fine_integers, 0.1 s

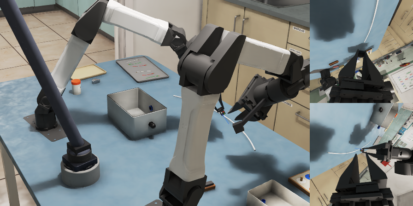R 372 -195 140, 17 79 -58, -46 59 66, 24. L 441 -82 94, 13 -65 -75, 74 -43 51, 16. Camera -482 -843 694, 59 67 -45, 76 -65 1
37157,-19470,13997,-4942,24596,11791,2428,44119,-8242,9447,21875,10527,-2261,1625

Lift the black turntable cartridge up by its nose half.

37153,-19479,13994,-4942,24596,11791,2435,44112,-8233,10850,21986,8273,-2021,1411
